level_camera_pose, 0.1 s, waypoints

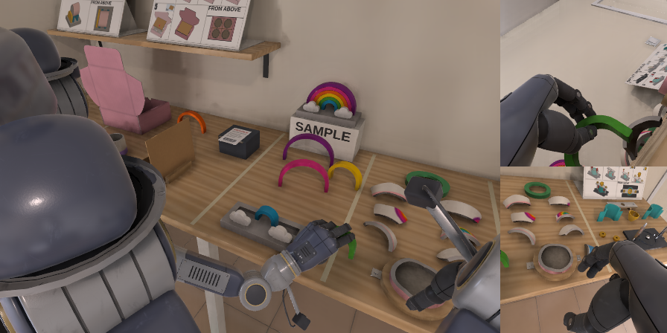R 249 364 243, -15 93 34, 92 0 40, 58, tips 15 10 124, 24 84 126, 6 83 125, -10 40 66, -21 39 60. L 211 502 479, 74 21 64, -41 89 18, 4, tips 18 -37 124, 25 -57 126, 7 -55 125, -10 -43 56, -22 -41 51. Base. Camera 576, 0 55 84, 100 1 0
R562591311485593534592500540058t500500500i500500500m500500500r500500500l500500500 L553625370574521564459589518004t500500500i500500500m500500500r500500500l500500500 B500500500

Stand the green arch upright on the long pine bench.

R562591311485593534591500541058l500500499 L553627370573519565457587524000t497471486i496514494m498513494l501501501
